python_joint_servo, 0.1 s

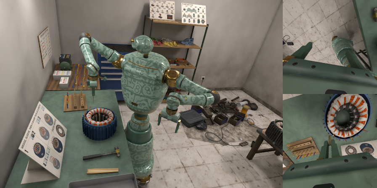R joints -34 136 37 127 132 -73 -54, 370 -237 1078, -1 -2 -100, 71 70 -2, 10. L joints 69 82 -62 130 126 -114 84, 338 359 1040, -1 0 -100, 0 -100 0, 110. Torso joints 371. Base. Camera 1245 585 1772, -78 -38 -49, -49 86 11
right.servo_j([-0.600, 2.377, 0.640, 2.219, 2.304, -1.268, -0.937])
right.gripper.move(0.010)
left.servo_j([1.198, 1.437, -1.082, 2.265, 2.204, -1.994, 1.474])
left.gripper.move(0.110)
torso.move(0.371)
base.move(0.000, 0.000, 0.000)

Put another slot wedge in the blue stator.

right.servo_j([-0.800, 2.473, 0.847, 2.045, 2.324, -1.338, -0.874])
right.gripper.move(0.000)
left.servo_j([1.198, 1.440, -1.082, 2.265, 2.205, -1.991, 1.470])
